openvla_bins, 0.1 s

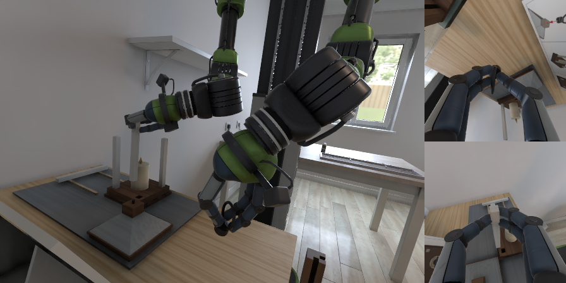R -189 -42 519, -78 23 59, 59 -6 80, 7, tips 0 -13 144, 12 11 146, -12 12 146. L 21 123 332, -23 87 44, -94 -8 -32, 5, tips 0 10 145, 12 -12 148, -12 -11 147. Base. Camera 314, 11 -97 -20

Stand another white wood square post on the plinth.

129 136 129 129 127 128 0 128 128 128 128 128 128 128 128 128 128 128 128 128 128 128 0 128 128 128 128 128 128 128 128 128 128 128 128
